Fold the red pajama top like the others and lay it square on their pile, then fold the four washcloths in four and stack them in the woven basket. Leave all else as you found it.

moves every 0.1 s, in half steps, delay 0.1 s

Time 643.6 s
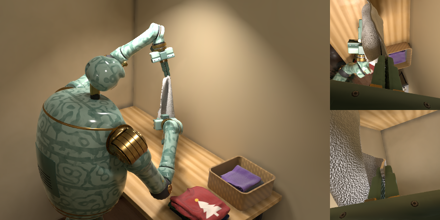C526 R504712649471528592405500470003e508736538 L511652654531593482593473526003e437646667

hold
hold
hold
hold
R503498493497498499500 L497500499501498502500
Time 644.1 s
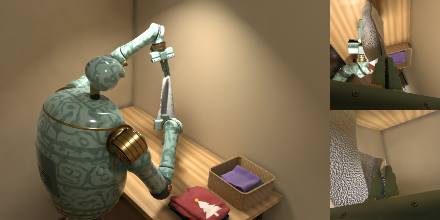C526 R504712649471528592405500470003e508736538 L511652654531593482593473526003e437646667

R505498487495498496500 L496502501
R506498481494500495500 L494504502503496501500
R507496478491498494500 L489504502503496501500
R510496476490498492500 L487506502501496502500
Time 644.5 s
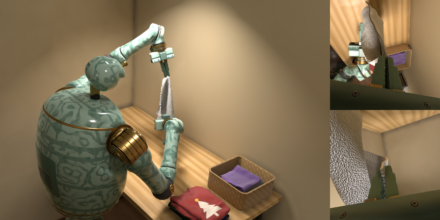C526 R506711647471531591405501469003e510735537 L511653654531594484593474528003e436646667

R511496473490498492500 L489508502501494502500
R513498469487496492500 L487508502502492503500
R515494465486496490500e532482490 L484508501504492502500
R516494463485496489500 L481510501504492502500
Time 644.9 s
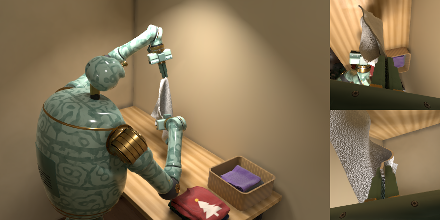C526 R509711641472540587406504467003e517732535 L508655655530594487591475532003e433646669

R515492461484496487500 L478514500502490503500
R515492458483496485500 L478514500503490505500
R515490458483498485500 L477514499505490504500e480506509
R515488458482498484500 L474516494505490504500e480508509
